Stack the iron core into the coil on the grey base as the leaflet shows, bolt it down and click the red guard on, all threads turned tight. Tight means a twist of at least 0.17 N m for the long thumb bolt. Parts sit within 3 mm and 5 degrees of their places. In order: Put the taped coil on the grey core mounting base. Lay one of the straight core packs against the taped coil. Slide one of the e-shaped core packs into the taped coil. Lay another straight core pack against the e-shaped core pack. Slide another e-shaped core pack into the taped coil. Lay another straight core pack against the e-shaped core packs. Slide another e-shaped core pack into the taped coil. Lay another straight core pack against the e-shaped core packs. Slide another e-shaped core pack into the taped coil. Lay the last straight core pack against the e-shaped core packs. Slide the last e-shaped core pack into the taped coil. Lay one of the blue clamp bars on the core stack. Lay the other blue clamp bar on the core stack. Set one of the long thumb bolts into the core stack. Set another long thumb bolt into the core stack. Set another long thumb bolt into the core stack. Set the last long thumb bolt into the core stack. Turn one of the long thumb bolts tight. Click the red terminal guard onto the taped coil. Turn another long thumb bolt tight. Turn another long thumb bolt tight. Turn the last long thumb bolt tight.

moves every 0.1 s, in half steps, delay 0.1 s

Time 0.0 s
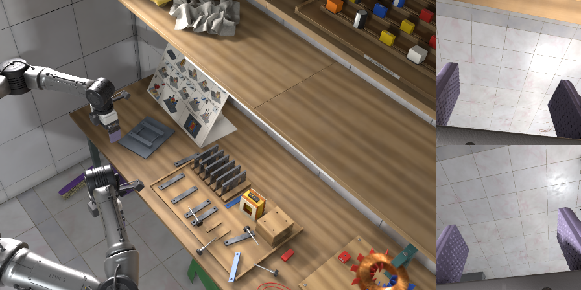C548 R430812453500600500563500422094e452779375 L413824552500600500563500422094e336787578

hold
R511508498 L485506495500498500500
R529520491 L462516487500494500500
R544536483 L438528479500490500500
R560548478 L417536472500488500500
R570554475 L405540468500486500500
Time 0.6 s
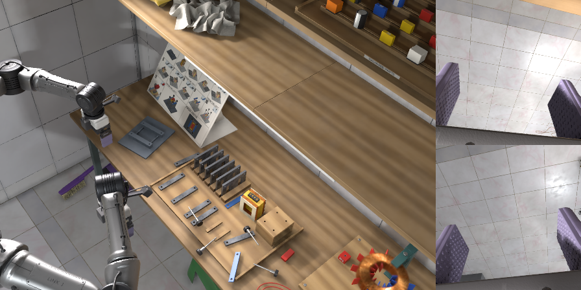C548 R438818451500600500563500422094e450781371 L403828549500600500567500426094e330789581

R574556475 L403540467499486502500
R577558473 L405542468499486502500e435520518
R577558473 L409542469500486500500
R574556477 L422534473500488500500
R568552479 L444524479497492501500
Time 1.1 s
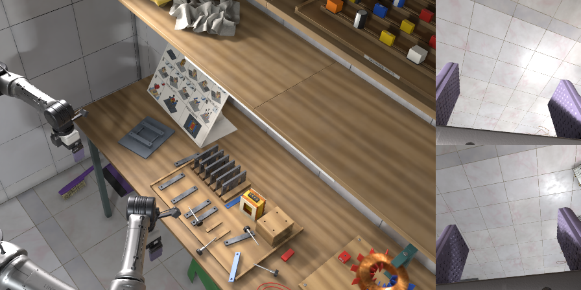C548 R458833444499600500563500422094e446785363 L377839540501600501576500435094e312796586

R557542481 L468514487497496501500
R542530487 L489506496
R523518493
R510508497
hold
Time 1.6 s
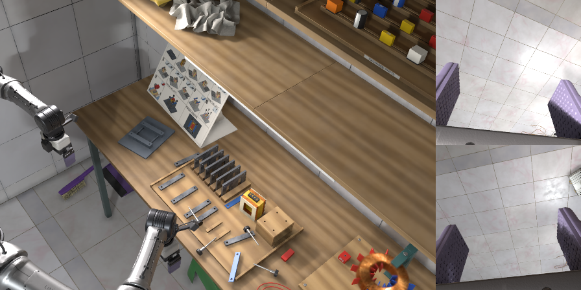C548 R470842440500600500563500422094e445787363 L371842538500600500578500438094e306799586

hold
hold
B503500500
B511500501
B522500503
B533500504
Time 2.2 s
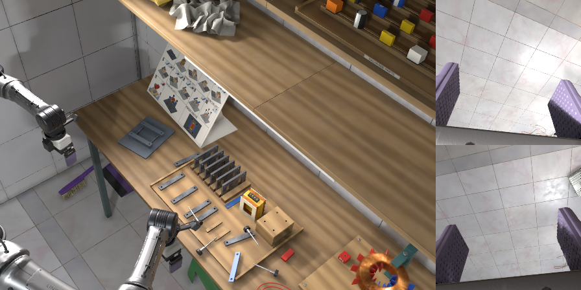C548 R471842442500600500563500423094e447787364 L373842539500600500578500438094e307799588

B543501505
B551501506
B558500507
B562499507
B565499507
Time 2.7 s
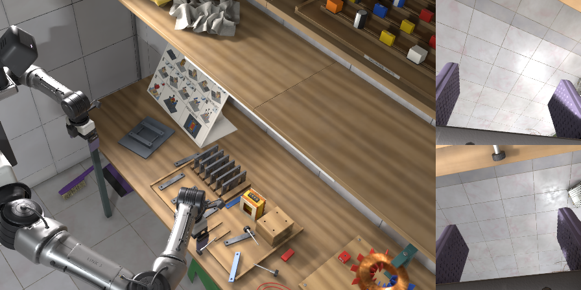C548 R492842462500600500565500424094e467787382 L392842558500600500580500439094e323799603

B566499508
B565499508
B562498507
B558498507
B551498506
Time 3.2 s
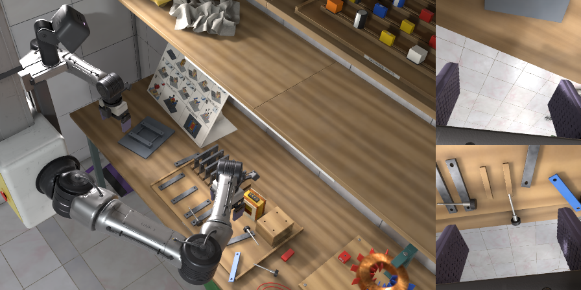C548 R520842489500600500567500426094e497787408 L417842582500600500581500442094e346799625

B543498505
B534499504
B524499503
B513499502
hold
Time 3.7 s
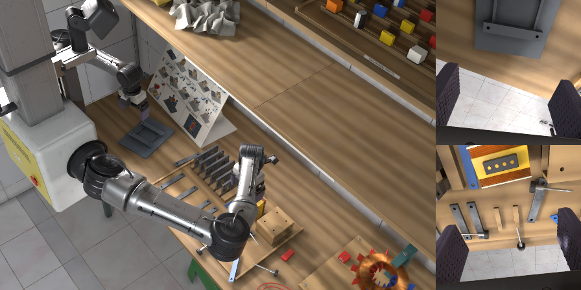C548 R535842505500600500568500427094e515787425 L430842595500600500582500443094e360799639

hold
hold
hold
hold
hold
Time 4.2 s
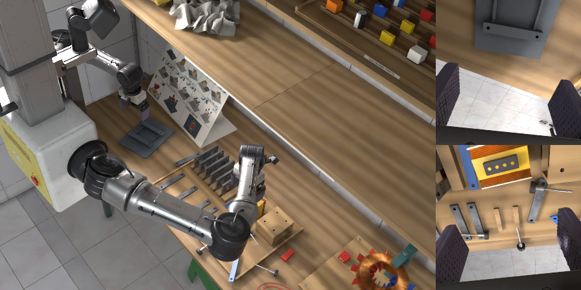C548 R534842504500600500568500427094e515787425 L430842595500600500582500443094e361799639

hold
E499505
E498521
E496537
E496540
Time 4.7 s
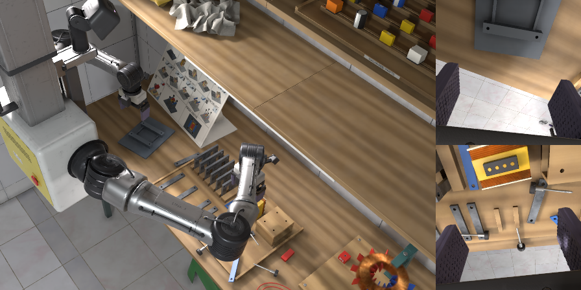C548 R534842504500600500568500427094e516787425 L430842595500600500582500443094e361799639

hold
hold
hold
hold
hold
hold
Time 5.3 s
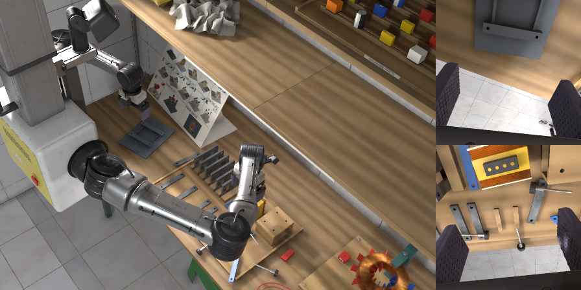C548 R534842504500600500568500427094e516787425 L430842595500600500582500443094e361799639

hold
R501500503500508500486 L506522507
R500502506502518501500 L513546512
R501504509503528503500 L517566516
R503504510503534503500 L522578520
R502504512503536503500 L523582522
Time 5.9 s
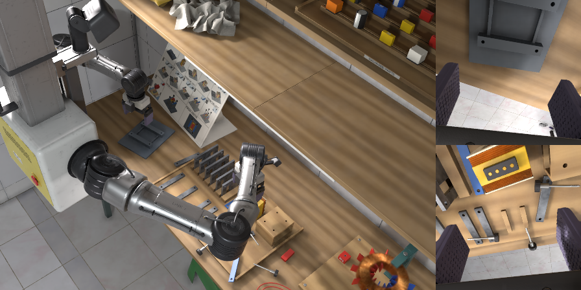C548 R535843506499600501556502417088e516788426 L433853598500600500582500443094e361803638

R502504512503536503500 L522578522
R502504512500536504500 L517560516
R502506512500538504500 L511542511
R502506512502538505500 L506520507
R500506511502536505500
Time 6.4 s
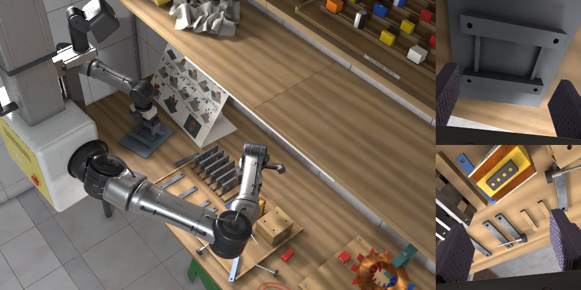C548 R535844509496600504523505403080e517789428 L437869602500600500582500443094e363811635

R500506511500536504500 L500500500
R501508513500536504500
R502508512502536505500
R502508512502536505500
R500508511500538504500
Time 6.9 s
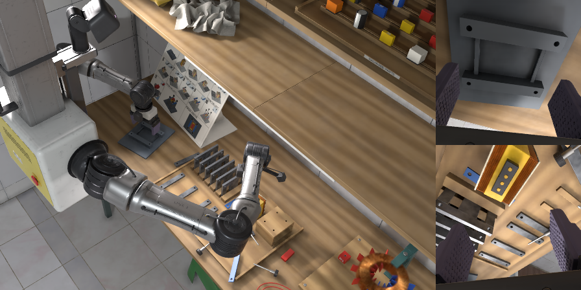C548 R535846512493599507489506401080e517791430 L437870602500600500582500443094e363811635

R500508511500538506500e503498508
R502510512500536506500 L500500500
R504508512500536506500
R502510512500536506500
R500510511500536506500
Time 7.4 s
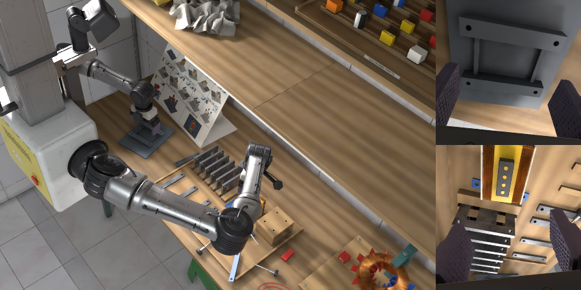C548 R536848515490599510454504411080e518792433 L438870602500600500582500443094e363811635

R500510511500534506500
R503510510500532506500
R501508507499526504500
R500504504499518502500
R501502503499508502500
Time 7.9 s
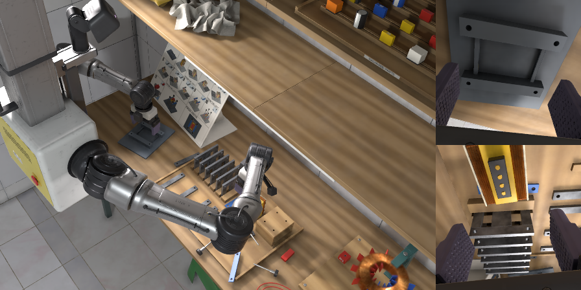C548 R536851518488599512431500428080e518794435 L438870602500600500582500443094e363811635

hold
hold
hold
L500524500e503504499
L500548500
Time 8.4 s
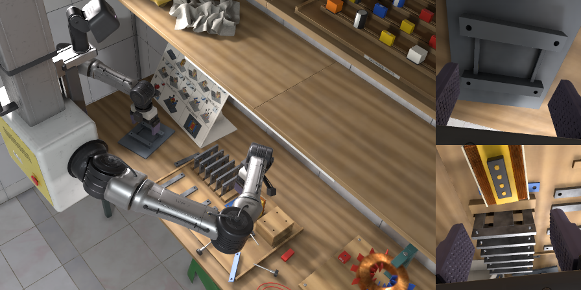C548 R536851518488599512429500429080e518794435 L438870602500600500582500443094e363811635

L500552500
L498544499
L499536502
L500524500
L500512500
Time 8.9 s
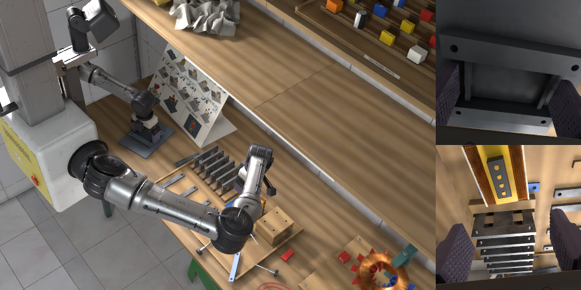C548 R536851518488599512429500429080e518795435 L437882602500600500582500443094e364816632

L500504500
hold
L500500500500500500460
L500500500500500500460
L500500500500500500460
L500500500500500500460
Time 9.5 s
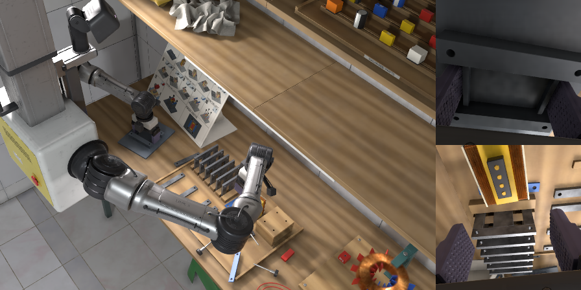C548 R536851518488599512429500429080e518795435 L437883602500600500582500443086e364817632

L500500500500500500490
L500500500500500500490
L500500500500498500490
L500500500500492500500
L500500500500482500500
L500500500500468500500
L500500500500458500500
L500500500500452500490
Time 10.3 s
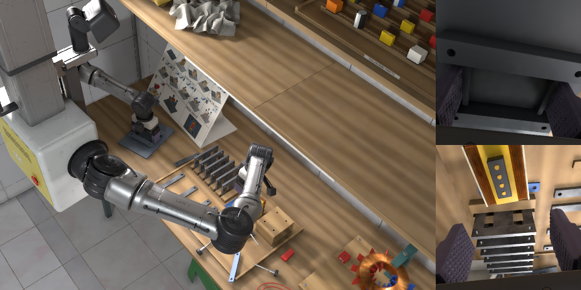C548 R536851518488599512429500429080e518795435 L437883602500600500586500449086e364817632

L500498500500450500490
L502498501500448500490e497506497
L501498503501448498490
L501498503500450500490
L501498503500450500500
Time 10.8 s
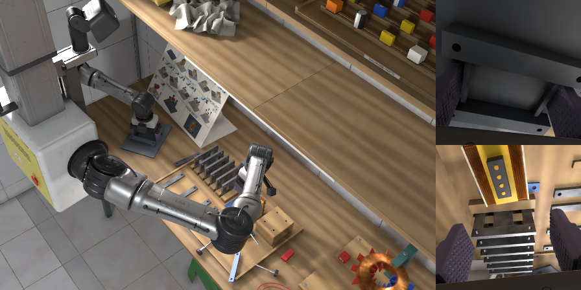C548 R536851518488599512429500429080e518794435 L437883602500600500598500480090e363819631

R499500502 L501498503501452498500
L501498503501452498500
L499498502500452500500
L499498502500450500500
L500500500499450502500
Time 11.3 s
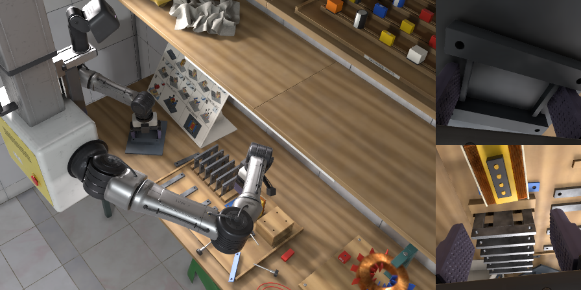C548 R536851518488599512429500429080e518795435 L437883602501600500599499515092e361822629

L502500501500452500500e499506497
L502500501500450500500
L499498502500450500500
L498498499500450500500
L500498500500450500500
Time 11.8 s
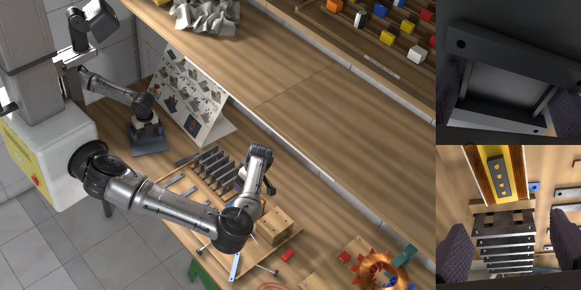C548 R536851518488599512429500429080e518795435 L437883602500600500588500547093e361824628

L499500502500452500500
L501500503500456500500
L500500500500464500500
L500500500501468498500
L500498500500478500500
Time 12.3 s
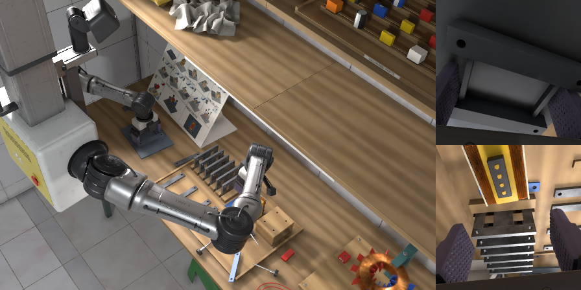C548 R536851518488599512429500429080e518795435 L437883602500600500570500572094e360827626

hold
L502500501500496500500
L500500500500506500500
L500500500500514500500
L500500500500518500490e502490505
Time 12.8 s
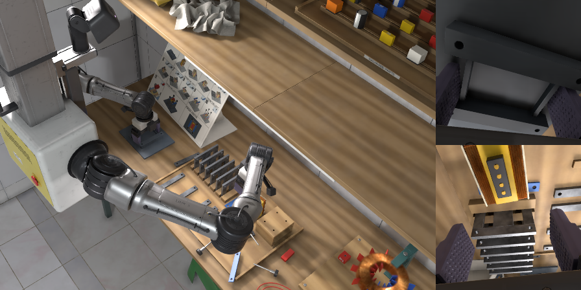C548 R536851518488599512429500429080e518795435 L437883602500600500568500573091e360827626

L500500500500516500490
R500500500 L500500500500512500506
hold
hold
hold
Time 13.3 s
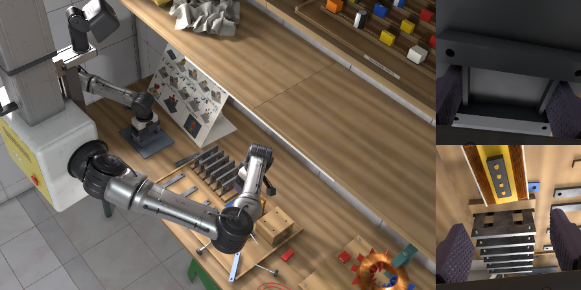C548 R536851518488599512429500429080e518794435 L437883602500600500577500564086e360826627

hold
hold
L500496500
L500478500
L499456502
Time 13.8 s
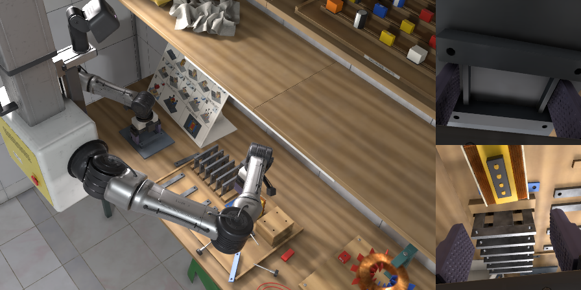C548 R536851518488599512429500429080e518794435 L437882602500600500577500564093e360826627

L499442502
L500438500
L503444499
L500458500e504478512
L500478500
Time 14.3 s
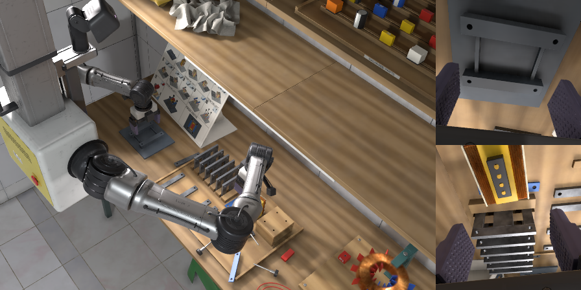C548 R536851518488599512429500429080e518794435 L437868602500600500577500564093e361821630

hold
hold
L500500500
R503502499
R514514486
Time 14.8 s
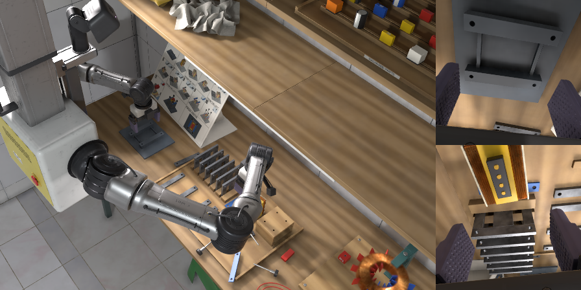C548 R536851518488599512429500429080e518795435 L437866602500600500577500564093e361819631

R526530474500498500500
R526540472
R522544478
R513546488
R503544497
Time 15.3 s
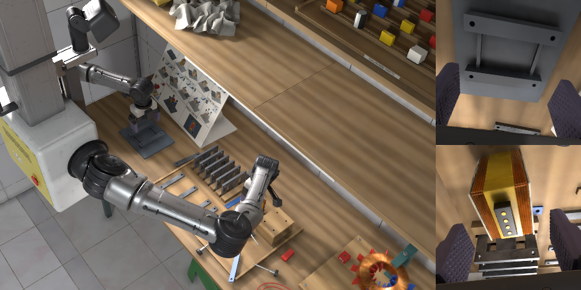C548 R542860512487598512430500429080e517797433 L437866602500600500577500564093e361819631

R500536500
R500524500
R500512500
R500504500500498500500
hold
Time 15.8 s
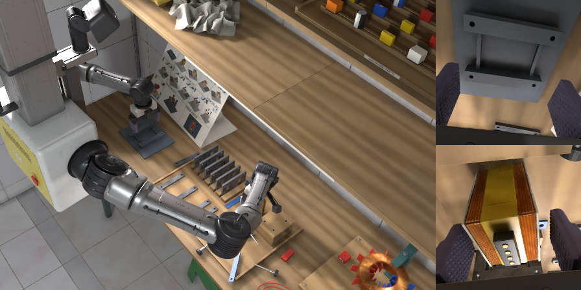C548 R542867512487598512430500428080e516800435 L437866602500600500577500564093e361819631

R500500500500500500460
R500500500500500500460
R500500500500500500460
hold
R500500500500500500460
R500500500500500500460
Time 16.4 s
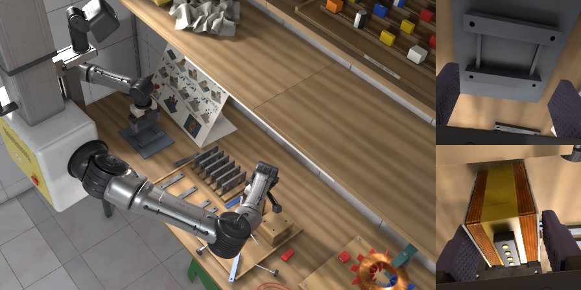C548 R542867512487598512431500428061e516800435 L437866602500600500577500564093e361819631

R500500500500500500490
R500500500500500500490
R498496499500500500490 L497498501
R495476502501496498500 L485494516
R491452505501490498500e506474496 L469488535
R484432513499480497500 L453482552
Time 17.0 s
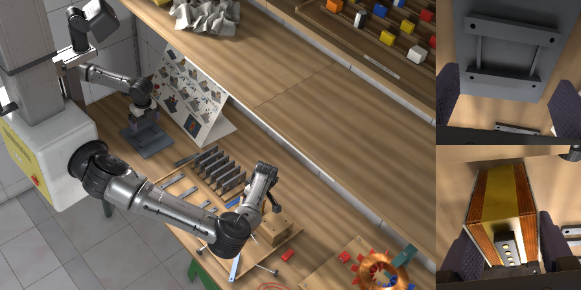C548 R541866512488599511431500427055e516799434 L436865604500600500577500564093e359818632

R472420515497470497500 L443478566
R460420525497464497500 L437478570
R450428534496464499500 L432478572
R438444548496464499500 L433478575
R428458562496466499500 L435478575e427452505
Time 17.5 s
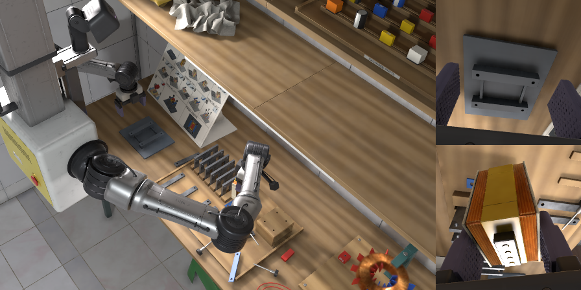C548 R532848517488599505453499412055e519793436 L420860620500600500577500564093e340810635

R422472570496468499500 L433478575
R422484572498470499500 L434478573
R422492572497472501500 L438482568
R422494572497474501500e505512588 L445484562
R423496573497476501500e502508591 L456486549
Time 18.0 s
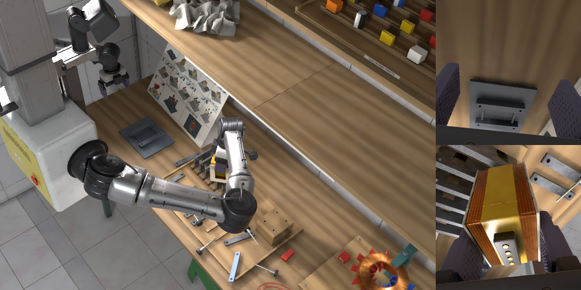C548 R511843535488599498481496402055e522796454 L402854640500600500577500564093e321798635

R425498573497476501500e497510594 L471490536
R423500573497474501500e489516597 L484496517
R423502573497474501500e484512599
R423504573497476501500e478510599
R423502573497476501500e471510598
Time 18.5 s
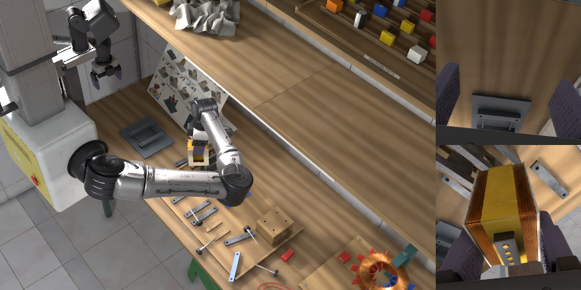C548 R489844555488599492505493400055e520800480 L394852648500600500577500564093e315794634

R423502573497474503500e465508598
R423504573497474503500e459506596
R423504573499476504500e454504594
R423504573499476504500e448504591
R424506571497474503500e440504590
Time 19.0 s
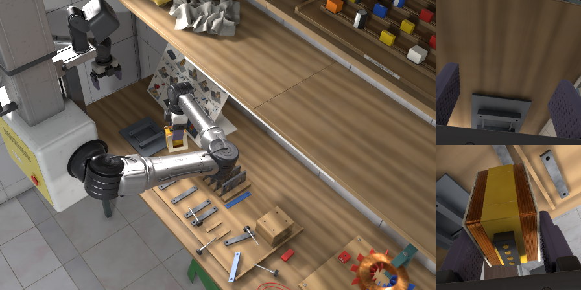C548 R468846574488598487529491405055e509802507 L395852648500600500577500564093e315794634

R423508573497474503500e433504587
R423510573499474504500e428500583
R424512571498472506500e423498579
R428516566496472505500e420498571
R438520559496474505500e420504560
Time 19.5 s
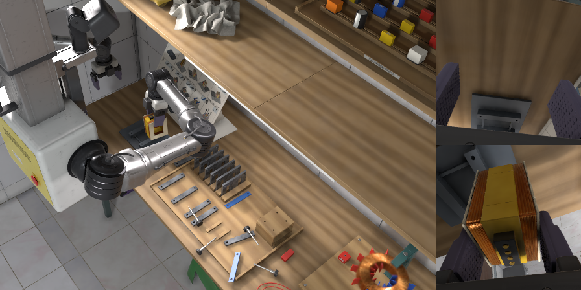C548 R447850594489598481552490415055e490803530 L395852648500600500577500564093e315794634

R458524539499482504500e441506539
R479524520499490502500e467506517
R497514507e487504506
Re497502501
hold
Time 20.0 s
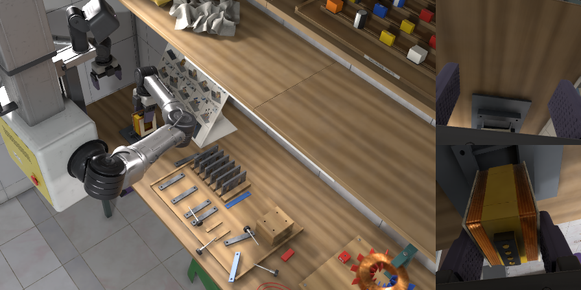C548 R436857603489597478564489424055e476805540 L395852648500600500577500564093e315794634

L501498503
hold
R502496501
R502504501
R501516503
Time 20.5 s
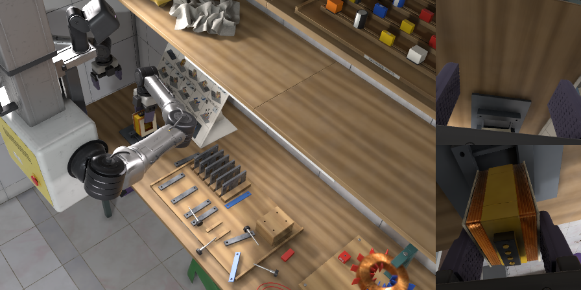C548 R437857603489597478564490424055e476805540 L395852648500600500577500564093e315795634

R499522502
R499518502
R498510506
R497502507501500503500
R498500506503500503500
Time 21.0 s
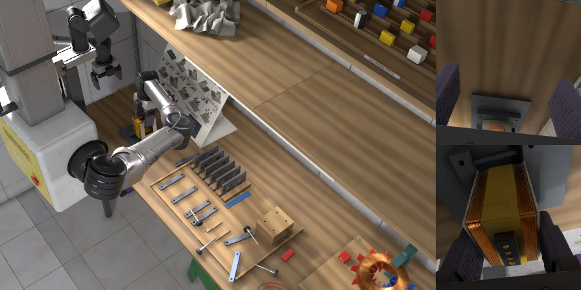C548 R436863603489597478564490424055e474808540 L395852648500600500577500564093e315795634

R503504499508500507500
R505506498509500510500
R505504498508500507500
R504502500505500504500
R508500501503500503500
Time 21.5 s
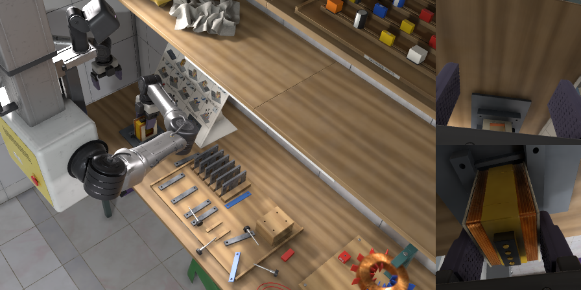C548 R437865603484597484564498424055e477811536 L395852648500600500577500564093e315795634

R507500503504500501500
R504500501505500498500e508496497
R498502499505500493500e505496498
R497502497505500493500e505498498
R497500497504500495500e505500498
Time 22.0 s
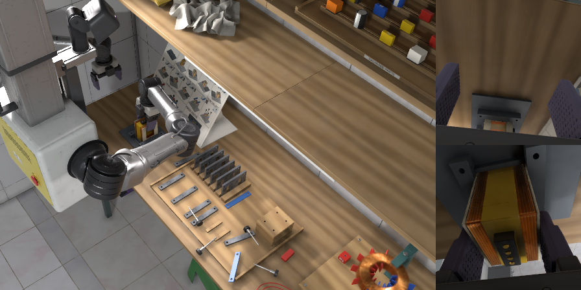C548 R437867602486598488564500423055e479811535 L395852648500600500577500564093e315795634

Re503498499
hold
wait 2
R500502500500500500515
hold
hold
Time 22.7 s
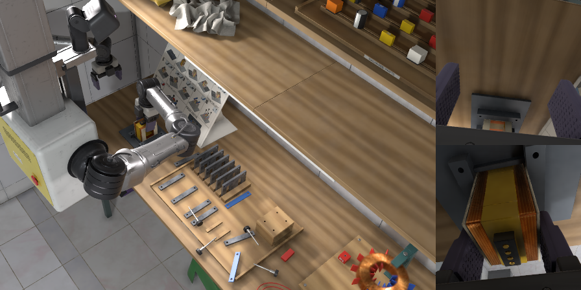C548 R437867602487598489564500423055e479811535 L395852648500600500577500564093e315794634

hold
hold
R500500500
R500486500
R500464500
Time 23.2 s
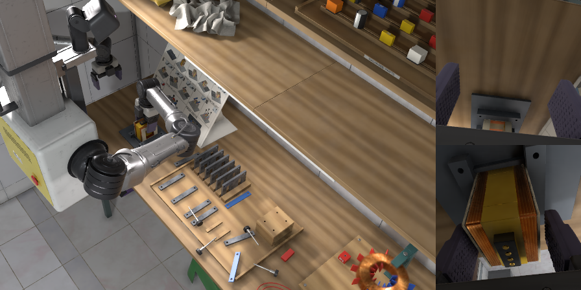C548 R437867602487598489564500423070e479811535 L395852648500600500577500564093e315794634

R505450493502496501500
R513452477502488501500
R524466456504478500460
R535484434506470500460e566488449
R544498418506466500460
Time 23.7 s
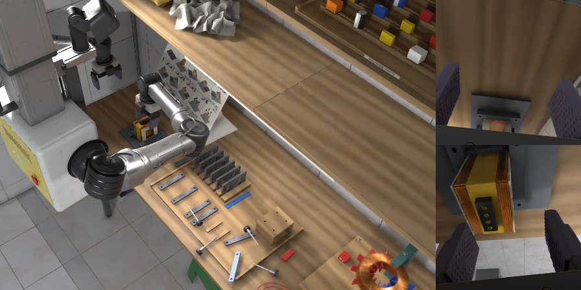C548 R441856595488599490573502432070e487807531 L395852648500600500577500564093e315794634

R549504410504462500500
R549510405504462500462
R550514404506462500500
R552516402504462500500
R552516402504464500500e552490409
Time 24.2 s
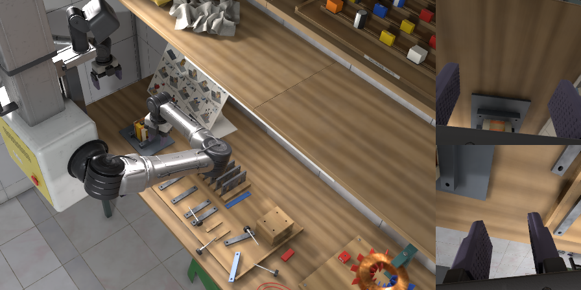C548 R454858570491599493592506461036e505807511 L395852648500600500577500564093e315795634

R551516404504464500500
R551516404505464498500
R551518404503464497500
R551518404503462499500
R551518406503464499500
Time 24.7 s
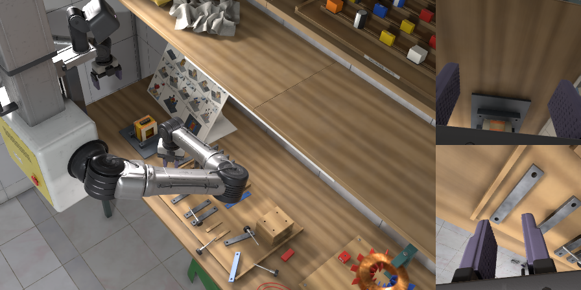C548 R468863544495600496600505495029e517804484 L395852648500600500577500564093e315795634

R551518404505464498500e515474392
R550520404505464498500
R551520406503464497500
R548520407501464496500
R547518411501466496500
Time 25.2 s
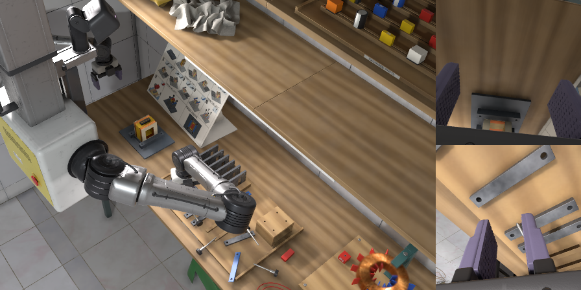C548 R482868518498600499595502530029e521798453 L395852648500600500577500564093e315795634

R541516424503470497500
R531512444503478499500
R517508468501488498500
R507504488
hold
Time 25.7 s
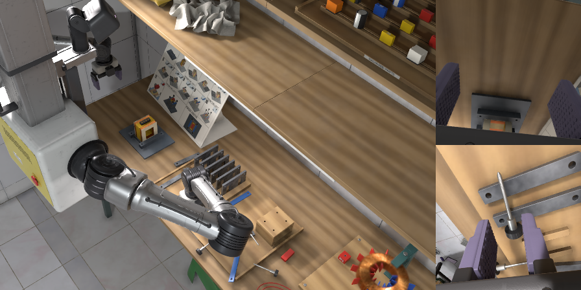C548 R491871503500600500587500549029e517793432 L395852648500600500577500564093e315795634

hold
hold
R502516501500498500500
R501534503
R499540502499498502500
R499536502
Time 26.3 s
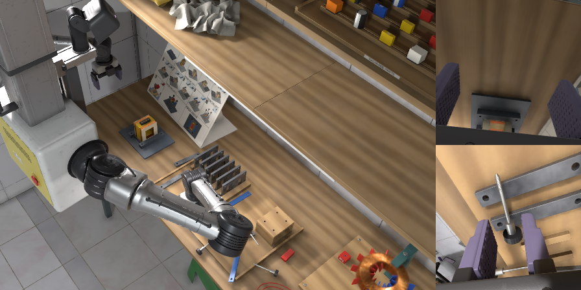C548 R491875503500600500587500549029e517795433 L395852648500600500577500564093e315795634

R500528500e502508512
R500520500
hold
R500502500
R500500500501500498471
